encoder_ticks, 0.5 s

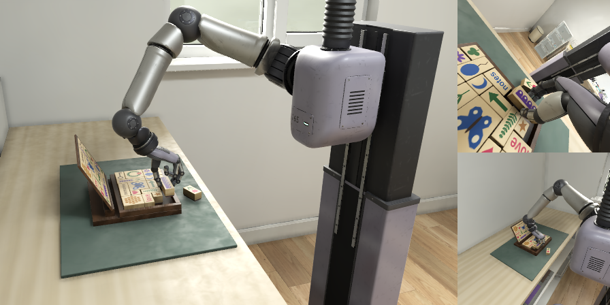R joints 119 29 19 95 -33 -72 -159, 384 -215 67, 0 0 -100, -100 6 0, 21, tips 12 22 105, 19 56 105, 5 55 106, -9 35 49. Torso joints 740. Base. Camera 702 812 580, -41 -84 -37, -90 43 3
3407,2380,2262,3124,1667,1230,244,21,12,22,105,19,56,105,5,55,106,-9,35,49,740,0,0,2048

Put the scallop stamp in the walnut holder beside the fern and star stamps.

3387,2376,2265,3104,1667,1232,238,7,12,29,104,19,54,104,5,51,104,-9,35,50,740,0,0,2048
